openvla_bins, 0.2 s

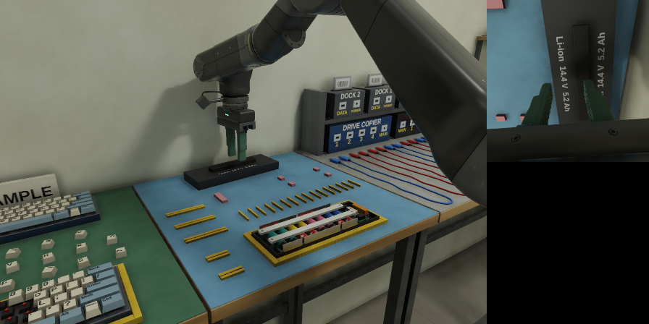R -18 -22 867, 2 94 33, -55 -26 79, 38. Base. Camera 337, -2 -94 -34

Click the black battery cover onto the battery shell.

122 125 136 128 128 128 88 128 128 128
